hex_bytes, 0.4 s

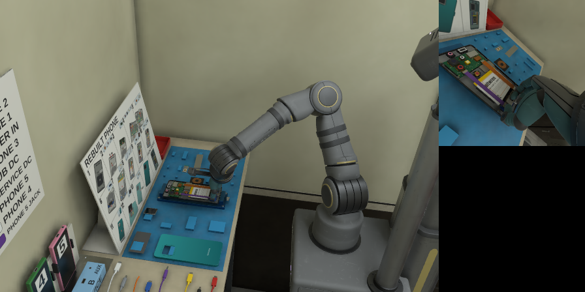R 6 897 1029, -15 98 -13, 16 15 98, 6, tips 15 26 91, 15 52 91, 5 37 63. Base. Camera 928, 2 57 82, 100 -3 0

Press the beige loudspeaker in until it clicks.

7E380D89A800800800EB9800800800800800800800800800800800800
